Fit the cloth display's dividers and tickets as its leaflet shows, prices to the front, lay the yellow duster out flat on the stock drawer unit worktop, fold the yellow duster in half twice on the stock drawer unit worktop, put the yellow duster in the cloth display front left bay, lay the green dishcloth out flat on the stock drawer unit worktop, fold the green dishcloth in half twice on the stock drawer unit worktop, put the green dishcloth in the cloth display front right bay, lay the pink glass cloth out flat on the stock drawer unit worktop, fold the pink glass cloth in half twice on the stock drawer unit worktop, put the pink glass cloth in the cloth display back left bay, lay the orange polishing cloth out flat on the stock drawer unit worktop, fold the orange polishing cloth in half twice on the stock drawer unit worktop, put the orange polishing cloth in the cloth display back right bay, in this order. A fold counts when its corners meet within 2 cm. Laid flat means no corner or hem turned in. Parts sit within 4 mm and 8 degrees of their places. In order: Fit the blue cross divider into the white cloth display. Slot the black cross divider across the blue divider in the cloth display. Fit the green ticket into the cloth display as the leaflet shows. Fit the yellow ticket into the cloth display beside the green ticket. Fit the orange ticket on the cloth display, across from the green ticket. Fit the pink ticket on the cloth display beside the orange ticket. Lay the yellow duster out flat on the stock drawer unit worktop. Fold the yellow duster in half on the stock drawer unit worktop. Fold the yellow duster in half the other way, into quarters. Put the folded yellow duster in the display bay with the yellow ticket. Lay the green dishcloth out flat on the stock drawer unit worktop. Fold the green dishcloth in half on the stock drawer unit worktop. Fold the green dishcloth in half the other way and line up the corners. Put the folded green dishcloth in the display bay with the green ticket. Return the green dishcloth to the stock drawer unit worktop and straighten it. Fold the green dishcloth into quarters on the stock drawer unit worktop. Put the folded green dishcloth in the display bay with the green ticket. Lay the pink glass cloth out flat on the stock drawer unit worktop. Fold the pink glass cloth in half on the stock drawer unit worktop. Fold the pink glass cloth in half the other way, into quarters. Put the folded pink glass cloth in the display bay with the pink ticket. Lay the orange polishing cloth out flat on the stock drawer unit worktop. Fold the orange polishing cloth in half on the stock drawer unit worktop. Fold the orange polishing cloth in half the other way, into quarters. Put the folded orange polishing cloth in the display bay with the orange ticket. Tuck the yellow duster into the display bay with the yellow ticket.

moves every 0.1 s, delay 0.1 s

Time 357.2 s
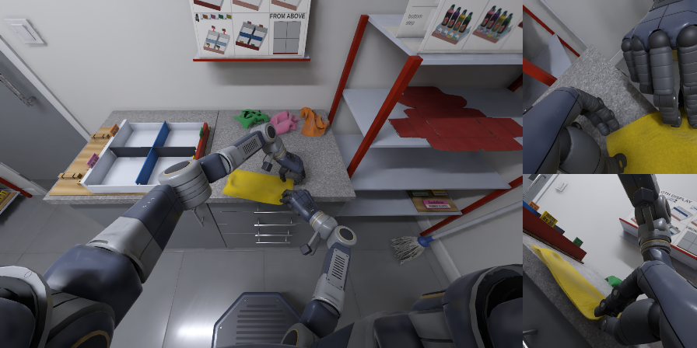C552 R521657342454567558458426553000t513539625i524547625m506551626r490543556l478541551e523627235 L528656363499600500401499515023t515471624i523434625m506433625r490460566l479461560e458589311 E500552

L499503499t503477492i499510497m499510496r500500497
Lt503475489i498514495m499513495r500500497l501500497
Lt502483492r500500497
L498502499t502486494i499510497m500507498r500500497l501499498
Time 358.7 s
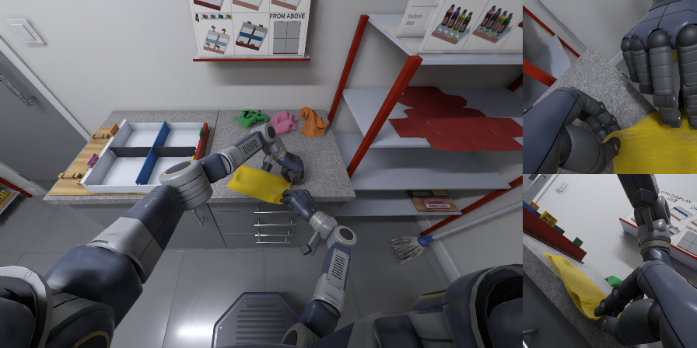C552 R521657342454567558458426553000t513539625i524547625m506551626r490543556l478541551e522627235 L529656363500600500401500515000t516455621i525442624m505444624r490457556l478459551e459589311 E500552

Lt503474486i496517493m500514493
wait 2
R500500500 Li497518493
hold
R500498500499499499500 L499502500501499501500m500514493
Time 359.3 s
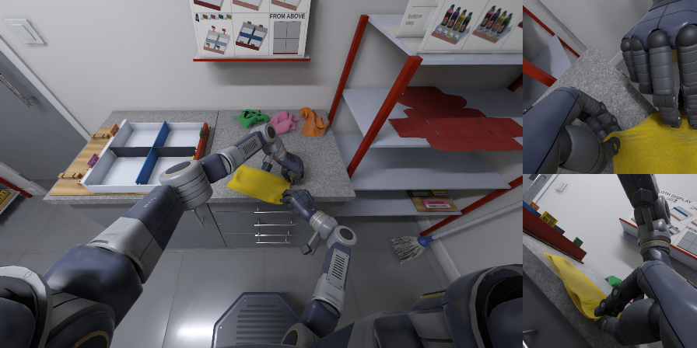C552 R521657342454567558458426553000t513539625i524547625m506551626r490543556l478541551e523627236 L529656363500600500401500515000t516455621i524442625m505444624r490457556l478459551e459589311 E500552

R501493501498497496500 L499498500501497501500t503473485
R502491503497496493500 L499495503500495500500m501515492
R502491505497495491500 L501493506500493499500
R504492507497494490500 L501493508501492499500t503472485i495518492
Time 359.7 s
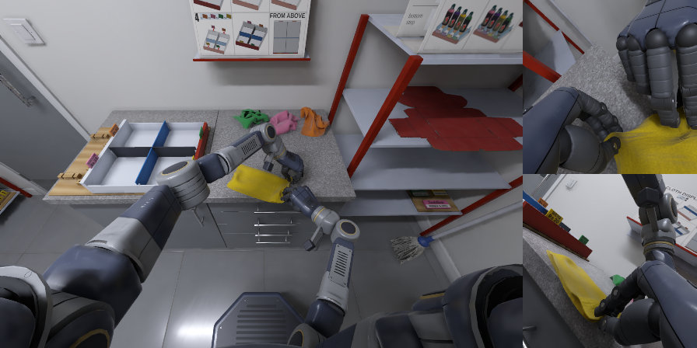C552 R522654343457574552449432553000t513539625i524547625m506551626r490543556l478541551e529629235 L529654365500600500400500508000t518455621i525443625m510445624r490457556l478459551e456589311 E500552

R505494508498494489500 L501495508501491499500
R505496508498494488500 L501498508500491499500
R505496508498495488500 L501499509500491499500i497520491
R505497508499494489500 L501498509500491498500
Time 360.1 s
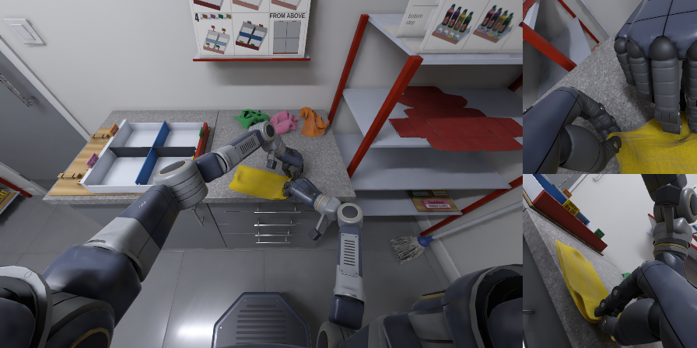C552 R524653346465581547435443550000t513539625i524547625m506551626r490543556l478541551e542633237 L529653368501600500400501496000t518455622i522441626m508445624r490457556l478459551e456589311 E500552

R504498507499493490500e572497515 L501498508500491498500i499521491
R503499508500493489500e562492520 L500499508501492499500
R502498508501493489500e545489523 L500498508501492499500
R502498508501492490500 L499498508500492499500t501471484m497514492
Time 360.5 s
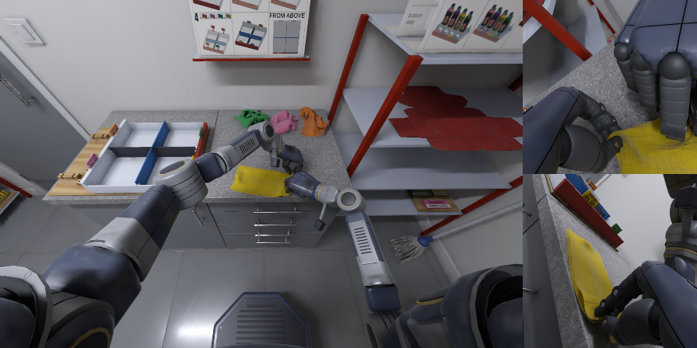C552 R526652350475587543421456543000t513539625i524547625m506551626r490543556l478541551e570632243 L530653373503600501401503483000t519455622i523442626m509445624r490457556l478459551e455589311 E500552

R502498508501492490500 L499499508500492499500m496515492
R502498508502493491500 L500499507500493500500
R501499505502495493500 L499498505501494500500
R500499502501497496500 L499499502
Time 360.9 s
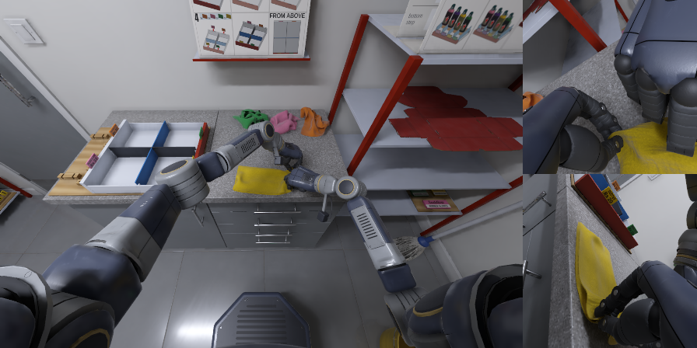C552 R528652354483589542411468533000t513539625i524547625m506551626r490543556l478541551e583627255 L530653377504600502404504471000t520455622i524442626m509445624r490457556l478459551e456589311 E500552

hold
Li496521491
hold
Lt500470483
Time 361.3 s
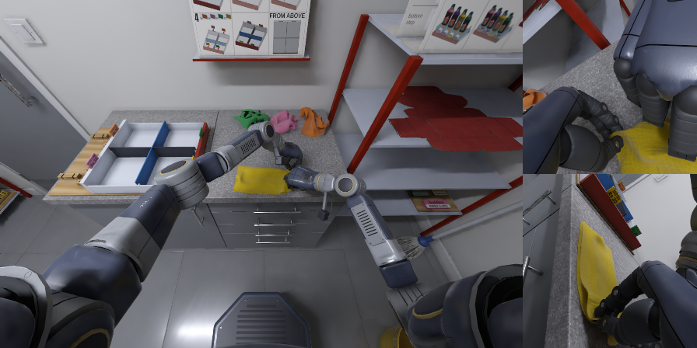C552 R528652355484589542410469532000t513539625i524547625m506551626r490543556l478541551e584626255 L530653377504600502405504471000t520456622i529445625m509445624r490457556l478459551e456589311 E500552

Li491517492m496516491
Li490516493
R498499499 L498499498i491517493
Li493519492
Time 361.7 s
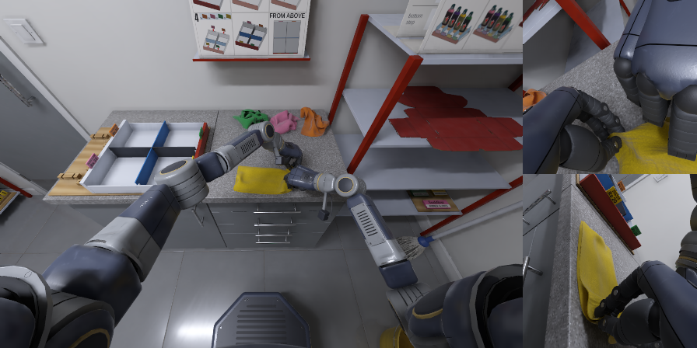C552 R528652355484589542410469532000t513539625i524547625m506551626r490543556l478541551e584626255 L530653377504600502404504471000t517455622i526443626m505446624r490457556l478459551e456589311 E500552

hold
hold
Li491517492
R499499499 L499498498
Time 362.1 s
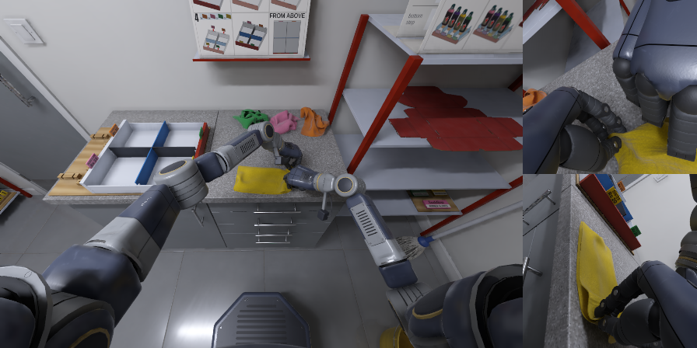C552 R528652355484589542410469532000t513539625i524547625m506551626r490543556l478541551e584626256 L530653377504600502404504471000t517455622i527445626m505446624r490457556l478459551e456589311 E500552

R495495499500499499500 L496493498t503470483
R489491500499499498500 L491487499500500499500i497521491
R483487500499499498500 L486482500
R479484501499498497500 L483480501500502499500i498522490
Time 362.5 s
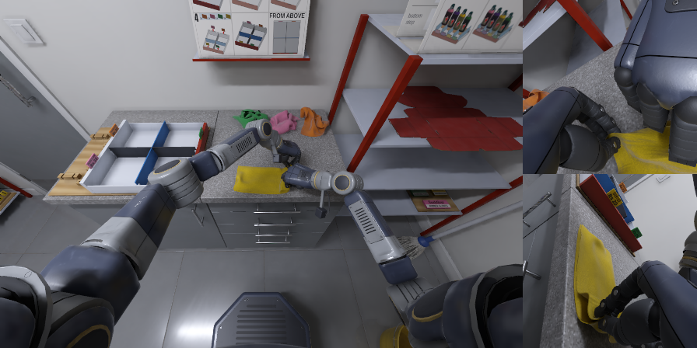C552 R525649355485590541410471531000t513539625i524547625m506551626r490543556l478541551e585625258 L527649377505600502405505471000t516455622i521442626m504446624r490457556l478459551e452589311 E500552

R479483501499498496500 L480480501499503499500e483493504
R480484501499498496500 L478481501499503499500i496521490e482492503
R480484501499497496500 L477481501500502499500i493519491
R479484501499497496500 L477481501500503499500
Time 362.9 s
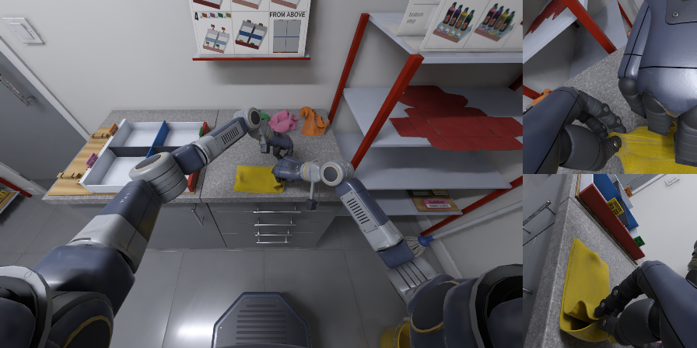C552 R515641356490592538407478528000t513539625i524547625m506551626r490543556l478541551e587620270 L518639378506600502404507474000t518454622i530446625m505446624r490457556l478459551e442585312 E500552

R477489500499497496500 L476487501500503499500i490516493
R476493501499498496500 L475492501500503499500
R475498502499498496500 L473498501500503500500i490517492
R474503501499497496500e491489523 L473503501500503500500i492519491
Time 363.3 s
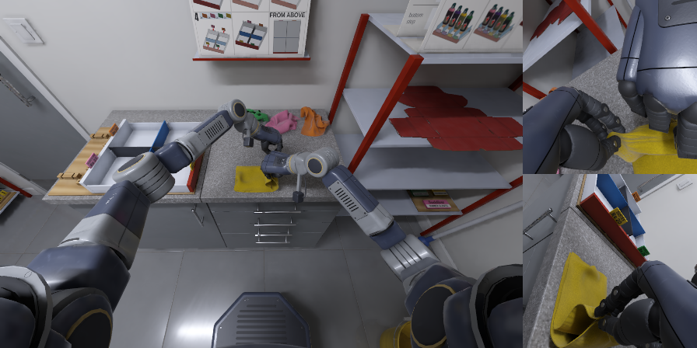C552 R505638357494593536405484525000t513539625i524547625m506551626r490543556l478541551e585616281 L507636379507600502402507479000t517454622i525443626m504446624r490457556l478459551e435585311 E500552

R477510500500498497500e490492517 L476511501
R480514500500498497500e489497511 L479517501500502499500i498523490m501515492
R483517500500498497500e488499510 L480519500
R483516501500499498500 L480518500500501500500
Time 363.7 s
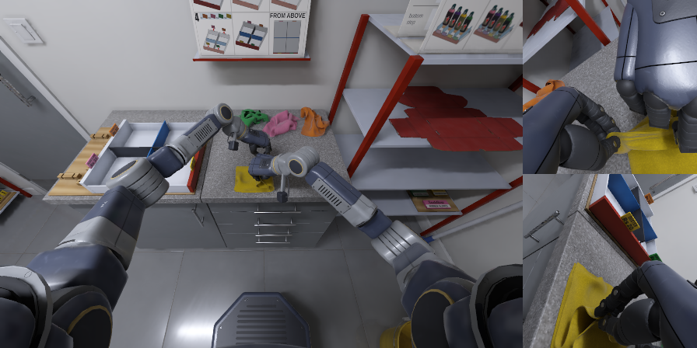C552 R496644357498593535403489522000t513539625i524547625m506551626r490543556l478541551e580614286 L497643380508600501402509482000t516454622i521441626m503447624r490457556l478459551e432589309 E500552

R483516501500499498500 L480519501500502500500
R484515501500498498500 L481518501
R487512500500498498500 L485514500500501500500
R491508500 L490509499500501500500
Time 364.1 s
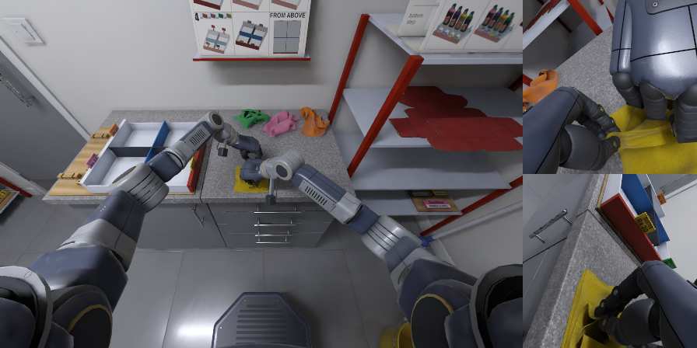C552 R489651358500594535402493520000t513539625i524547625m506551626r490543556l478541551e575614289 L489651381509600501402509484000t516454622i521441627m503447624r490457556l478459551e432591308 E500552

R496504499500500499500 L495504498
hold
L500499499
hold
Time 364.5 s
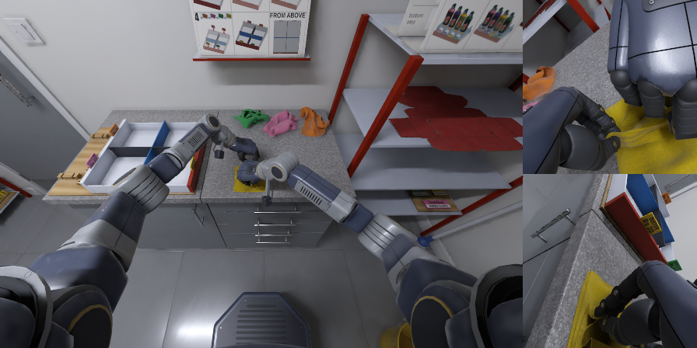C552 R488652358501594535402494520000t513539625i524547625m506551626r490543556l478541551e574614290 L488652381509600501402509485000t516454622i521441627m503447624r490457556l478459551e432591308 E500552

hold
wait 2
L501499499
hold
hold
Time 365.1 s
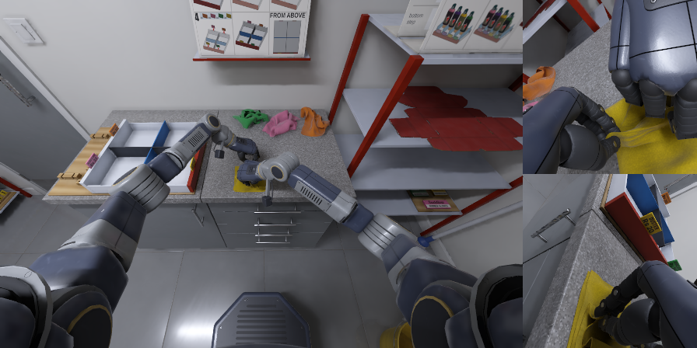C552 R488652358501594535402493520000t513539625i524547625m506551626r490543556l478541551e574614290 L488652381509600501402509485000t516454622i521441627m503447624r490457556l478459551e433591308 E500552

hold
R496500499 L497499498500501500500
R493500498499500499500 L494499498
R492500498499500498500 L492499499501501499500
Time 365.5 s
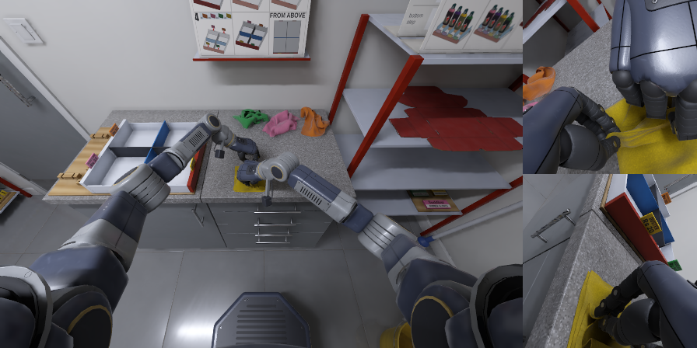C552 R487652358501594535402494520000t513539625i524547625m506551626r490543556l478541551e573613291 L487652381509600501401509485000t516454622i521441627m503447624r490457556l478459551e432591308 E500552

R491501497 L492500498501502499500
R492501497500500499500 L493500498500502499500
R493500498500500499500 L494499499
R496500498500500499500 L496499499500501500500
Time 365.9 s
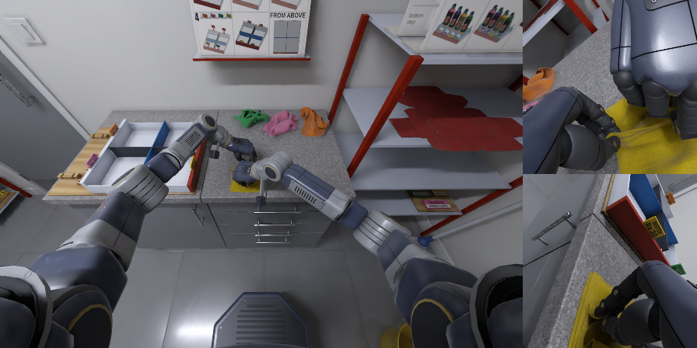C552 R484653357503594534402496520000t513539625i524547625m506551625r490543556l478541551e571612293 L484652381510599501401510488000t516454622i521441627m503447624r490457556l478459551e432591308 E500552

R498500498
hold
hold
R497499499498499500500 L498498499500500501500i499523490
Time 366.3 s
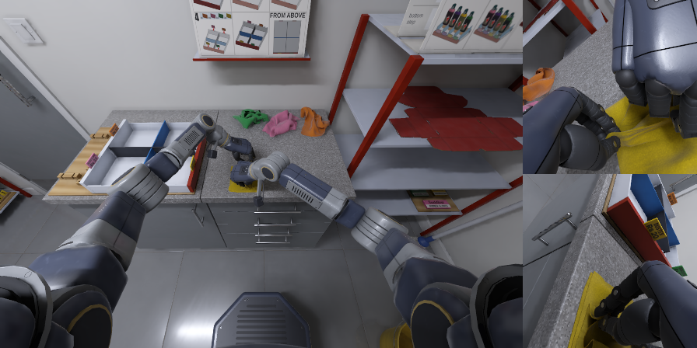C552 R483653357504594534402497520000t513540625i524547625m506551625r490543556l478541551e570612293 L483652381510599501401510488000t516454622i521441627m503447624r490457556l478459551e432591308 E500552

R494499500497498501500t505531486i495489495m499486492r500499502l500500501 L496497498500500503500t502480489i500518492m502511494r500501502l500500501
R491500500497498501500t503508496i500506501m500501498r500499503l501498503 L492498498500500504500t500501499i502504497m503498499r500504504l500501503
R489499499497498501500t502502499i500506500m501502499r500498508l501498507 L490499499500500504500t498510502i502500499m503495501r500502508l500501505
R489499499497497502500t503491500i501515500m501512500r500498507 L489500499499500504500t497521502i500490499m502485501r500501507l500501504
